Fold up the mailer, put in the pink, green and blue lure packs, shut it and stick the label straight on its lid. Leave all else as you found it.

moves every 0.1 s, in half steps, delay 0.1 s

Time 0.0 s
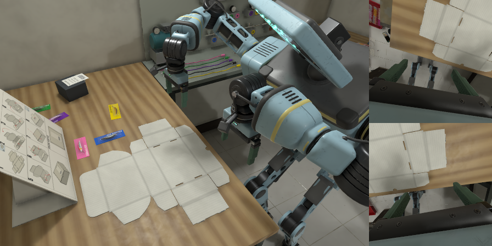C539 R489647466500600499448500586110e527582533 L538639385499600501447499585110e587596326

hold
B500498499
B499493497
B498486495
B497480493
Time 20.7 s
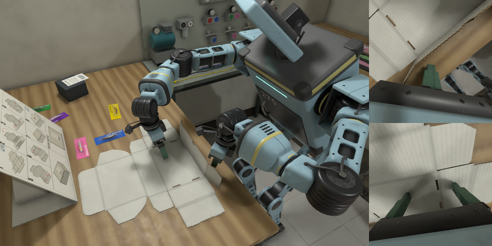C539 R474681429518598508457500590104e494621495 L525675399484598511541497591000e586626337

L502520447529458487500e556512475
L478502436513460488500e525496489
L451492441505462487500e496492500
L433492458505462487500e467494514
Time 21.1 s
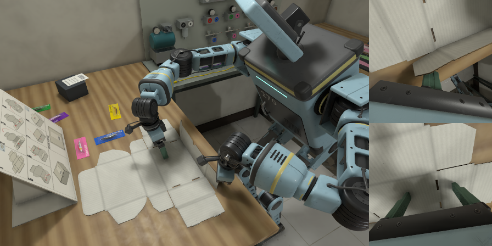C539 R474681429517598508457500590104e494621495 L525678387487595528505472596000e597629332

L421492483505460487500e446494524
L420494507505460487500e433494534
L430496534503460490500
L446500555503464492500
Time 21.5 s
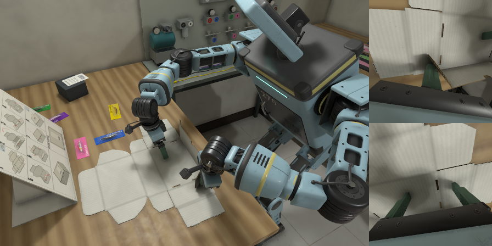C539 R474681429517598509457500590104e494621495 L509676385488595528474469592000e584628339

L469504564503478494500
L490506566502492498500
L507508558
L515508543
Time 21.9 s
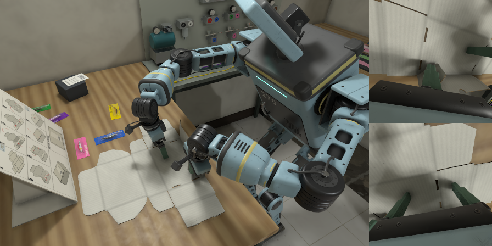C539 R474681429518598509457500590104e494621495 L505676399487595528461469587000e577629344

L510506521
L503504506
hold
hold
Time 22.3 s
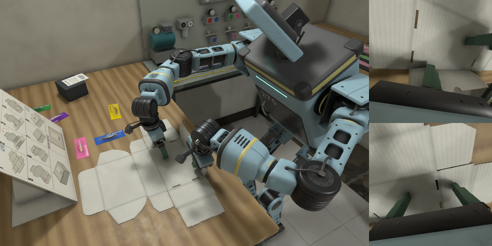C539 R474681429518598508457500590104e494621495 L507677403487595528461469587000e577629344

hold
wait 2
L494504499
hold
hold
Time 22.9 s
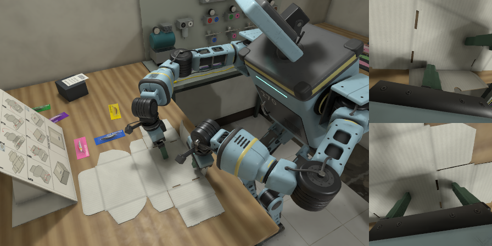C539 R474681429517598508457500590104e494621495 L507677403487595528461469587000e577629344

hold
L485500474e504488496
L476496446e507490493
L486496433e522496483
L504500433
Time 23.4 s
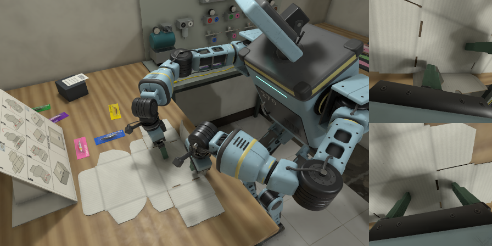C539 R474681429518598508457500590104e494621495 L504676396487595528461469587000e579628342

L519502441
L520504451498500498500
L487504443487500495500
L449502427477500491500
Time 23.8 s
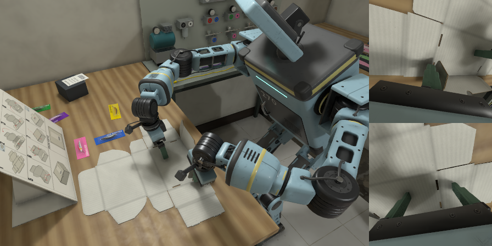C539 R474681429517598508457500590104e494621495 L508676383488596527461471587000e584628339

L428500420471500489500e437470544
L424500418471500489500e430470555
L428500420471498489500e429476563
L433502425471498491500e429482569
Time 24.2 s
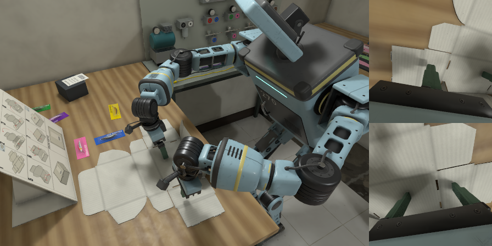C539 R474681429517598509457500590104e494621495 L494676366495600507459492591000e570622350

L449516446479500494500
L472534471488500497500
L486540487494500499500
L494534497
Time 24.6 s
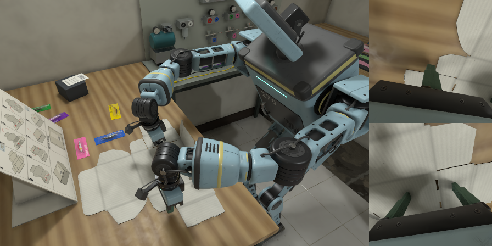C539 R474681429518598509457500590104e494621495 L486679357500600495459504591000e563623358

L494522501
L496510498
hold
hold
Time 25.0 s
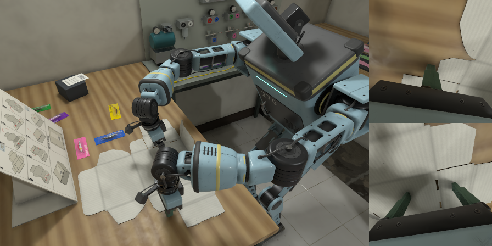C539 R474681429517598508457500590104e494621495 L486682357500600494459505591000e562624359

L491508511
L486506520500498500500
L486506520
L491504509
L493498505504500502500
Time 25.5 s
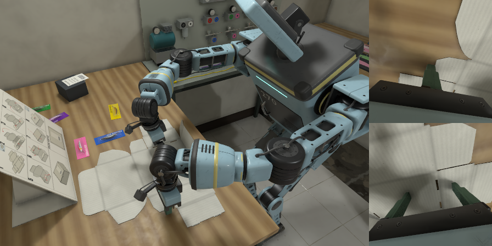C539 R474681429517598508457500590104e494621495 L485682359500600493458506591000e561625360

L493490507508500503500
L491480509517500508500
L489474513524502513500
L486470520530502519500
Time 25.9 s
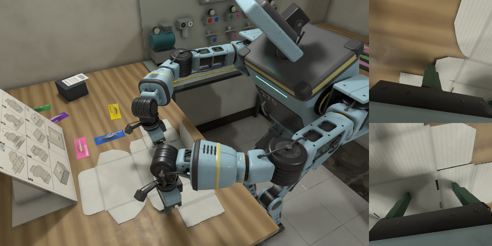C539 R474681429517598509457500590104e494621495 L485679359496600501458497591000e564624357

L483466528533500520500
L479466541526500519500e516498480
L474472551518502516500e507494491
L467488564513502511500
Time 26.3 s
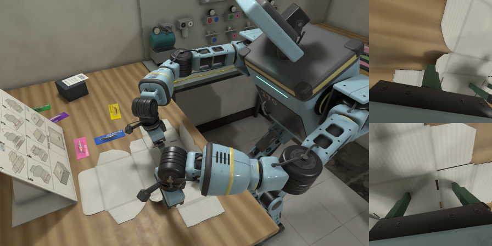C539 R474681429517598508457500590104e494621495 L482671365483596520460475588000e568623352

L465502564513500507500
L465514564517500508500
L469526558521500510500
L475536545523502509500
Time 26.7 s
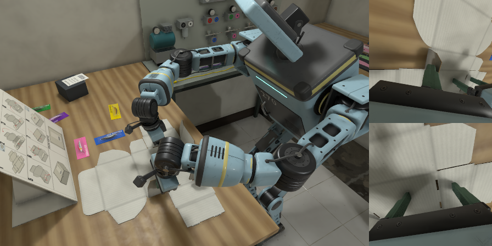C539 R474681429517598508457500590104e494621495 L476671379477592531463462585000e565628356

L480540535519502508500
L486532522513500505500
L491522511506500501500
L495512505
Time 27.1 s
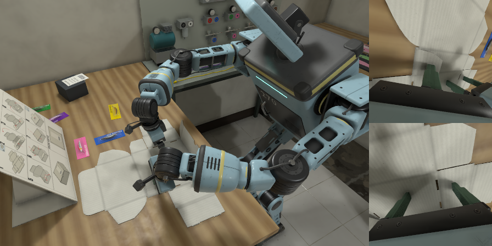C539 R474681429518598509457500590104e494621495 L473678385472587541465451580000e564634358

hold
L496506500500500500500
hold
hold
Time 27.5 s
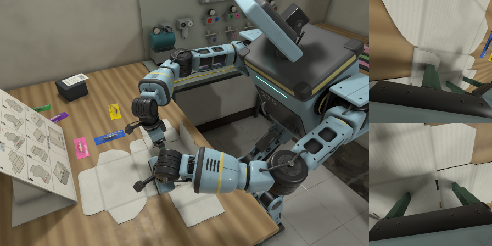C539 R474681429517598508457500590104e494621495 L472679386472587542466450580000e564634358

L501488488487500495500
L505472477477498489500
L510462467470498487500e490444503
L517468458470498485500
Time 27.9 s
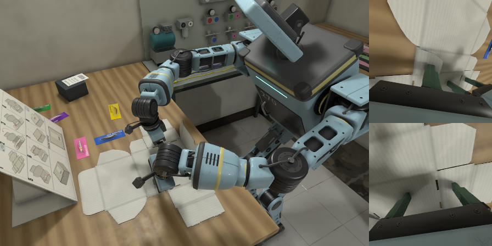C539 R474681429517598508457500590104e494621495 L474675383476592532463461585000e563627358

L532480448472498487500
L548494448475498489530
L562502481477500491500
L565508525477500493540
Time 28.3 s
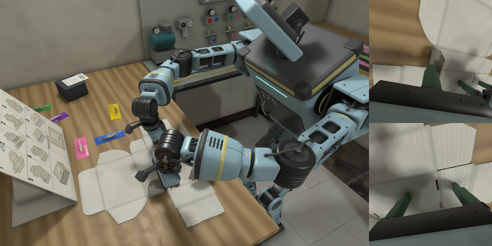C539 R474681429518598509457500590104e494621495 L483670373484598511459483590004e568621352

L550514553470498505540e524484477
L535516558466496520540e511482489
L529512545470498534540e525490477
L529510527475500547500e538500465
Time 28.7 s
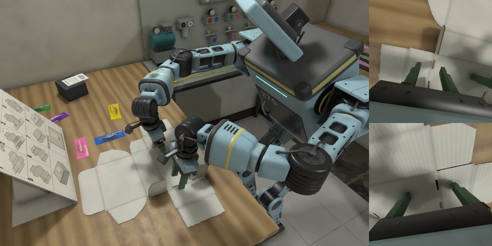C539 R474681429517598508457500590104e494621495 L494672384475596488458500591062e573619347

L526508515478500551500
L522510514480502549500
L511514509486502536500
L502524504
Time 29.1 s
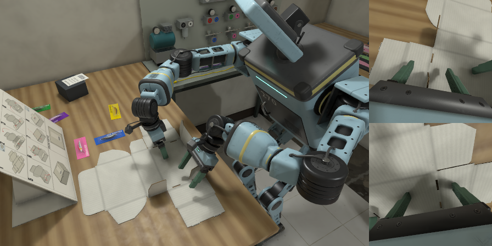C539 R474681429517598508457500590104e494621495 L500674387443578474459500591080e579622342

L487526495498500502500
L470518487
L466514486e489500509
L466518486e491500507
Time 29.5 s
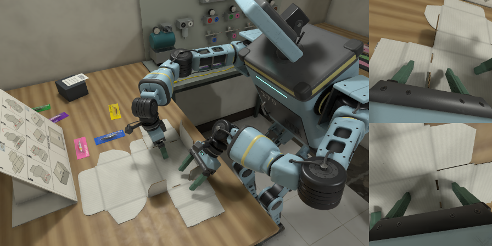C539 R474681429517598508457500590104e494621495 L496677386440575472458500591080e578624343

L470516487
L474518487
L483522490501500494500
R502534504 L496530496506500485500
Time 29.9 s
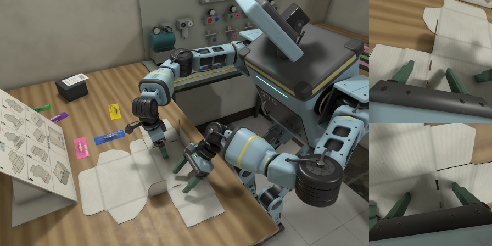C539 R474681429517598508457500590104e494621495 L492678384441576473459500591080e577623344

R502514504 L498532496507500487500
R501486506502494496460 L496532496503500494500
R471474524500496504460 L493528495500498498500
R425476545496500517460
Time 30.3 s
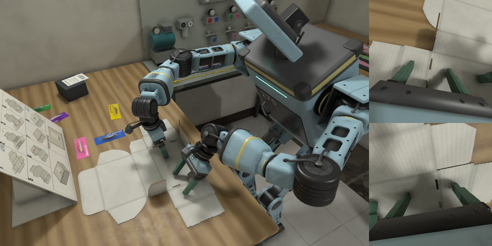C539 R474681429518598509456500590102e494621496 L493680384447582476459500591080e576624344

R396488560493504523460
R393492563493504525460e488480554 L493524495
R411506551496502521460
R436524536498502514460
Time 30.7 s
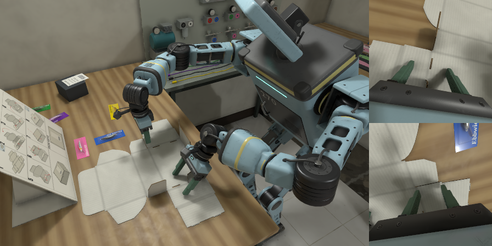C539 R453676443501600504458496591037e491617508 L493680384448582476459500591080e576624344

R464538518499502508470
R485536506
R496526498
hold
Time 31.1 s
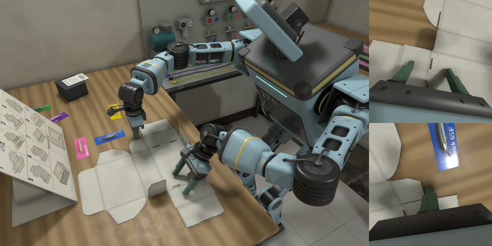C539 R447682446496600504459495591000e491620509 L493680384448582476458500591080e576624344

hold
R500506486 L496528496500500498500
R503504477500502500500 L496530496501502494500
R503504477 L496530496
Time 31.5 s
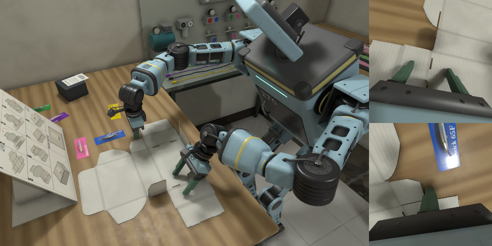C539 R447682445496600504459495591000e491620507 L493680384449583477459500591080e576623344

R501500488 L496530496500500498500
R499494492496500498500
R499488492492500497500
R501480490483500494500
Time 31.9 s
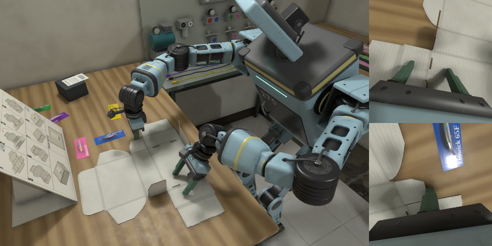C539 R448681444496600502460496592000e491620508 L493680384450584478459500591080e576623344

R502474486475498491500
R505468477469498490500
R510464469465500490500
R515464460469500492500
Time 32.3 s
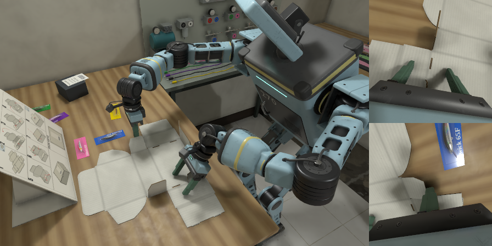C539 R448675442502599484460515590000e490620516 L493680384450584478459500591080e576624344

R520470451475498495500e499494510
R525486437481498496500
R526500432485500496500 L498530496
R526516432483500492500
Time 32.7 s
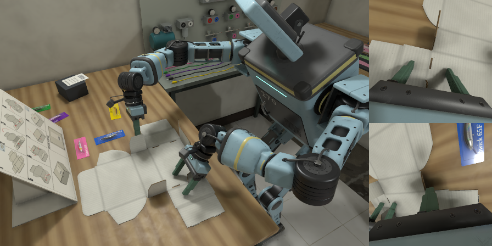C539 R453670431505595468460531586000e490620514 L493680384450584478459500591080e576624344

R523526439481500490500
R517534452479500490500
R512538462481500492500
R507532475487500493500
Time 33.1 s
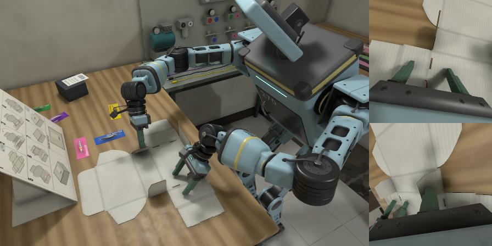C539 R458675420511588455463546581000e491628511 L493680384450584478459500591080e576624344

R502524486
hold
hold
R498504498
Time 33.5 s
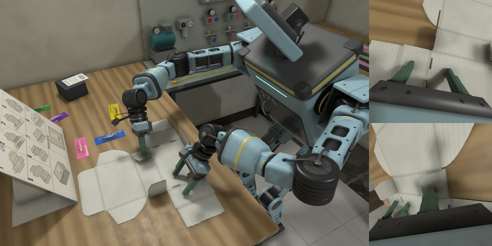C539 R459679417513586451463550579000e491630511 L493680384450584478459500591080e576624344

hold
hold
hold
R496504496
R495506495
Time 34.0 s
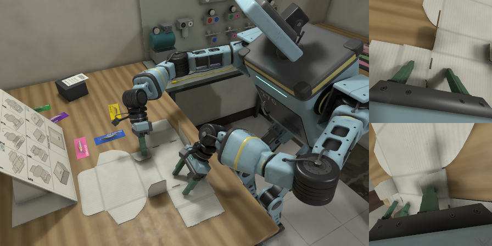C539 R459679417513586451463550579000e491630511 L493680384450584478459500591080e576624344

hold
R496506496
hold
hold
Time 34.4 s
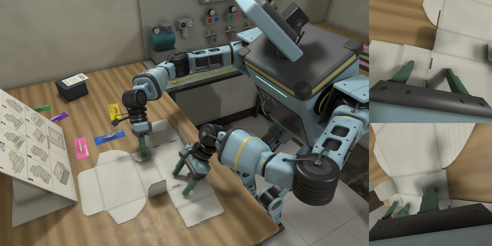C539 R459679417513586452464550579000e491631510 L493680384450584478459500591080e576624344

hold
R493488507511498505500e497472490
R490472515523498511500
R483462528530500515500
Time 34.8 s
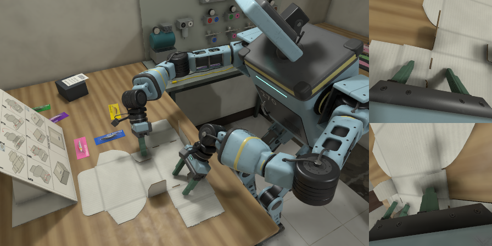C539 R459678418512588454462547580000e491628509 L493680384450584478459500591080e576624344

R480464539532502512535
R477450543534502512500
R480440539538502514500
R490458515536500514500
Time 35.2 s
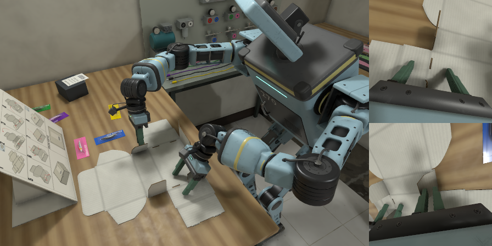C539 R455669426502597476459523588020e491617506 L493680384450584478459500591080e576624344

R499488492529500511500
R500516486519502506500
R499532492506502503493
R498542496
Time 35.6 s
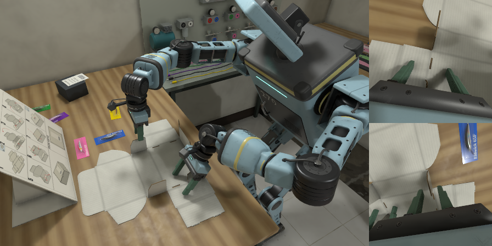C539 R455664426494600496459501591035e494612497 L493680384450584478459500591080e576624344

R498538496500498500468
R499524494
hold
hold
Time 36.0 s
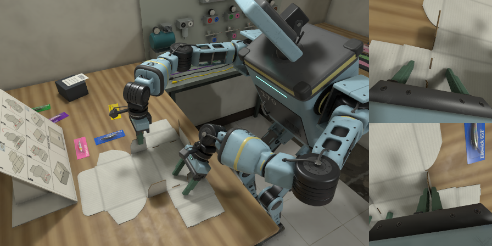C539 R455670426493600497459500591003e494615496 L493680384450584478459500591080e576624344

hold
hold
R498502498498500500500e499492506
R504500500493500513500
R510498503487500528500
